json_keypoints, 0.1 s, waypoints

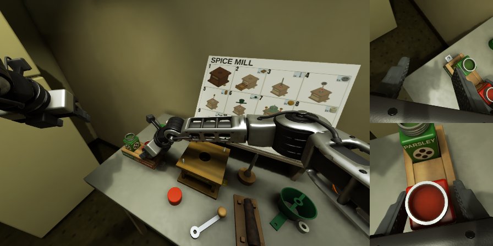R 468 191 879, 23 62 -75, 93 -36 -1, 61. L 397 362 1065, 57 23 -79, 37 -93 0, 61. Base. Camera 127 8 1269, 81 7 -58, 9 -100 0
{"right": {"points": [439.7, 116.8, 968.9, 429.7, 205.7, 879.3, 505.4, 176.3, 878.4]}, "left": {"points": [329.1, 334.8, 1160.4, 412.4, 324.2, 1065.5, 382.3, 399.7, 1065.4]}, "base": [0.0, 0.0, 0.000]}

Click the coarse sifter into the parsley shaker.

{"right": {"points": [438.4, 107.1, 1020.6, 428.5, 196.0, 930.9, 504.2, 166.5, 930.1]}, "left": {"points": [329.0, 334.9, 1160.3, 412.2, 324.2, 1065.4, 382.1, 399.6, 1065.3]}, "base": [0.1, -0.1, 0.000]}
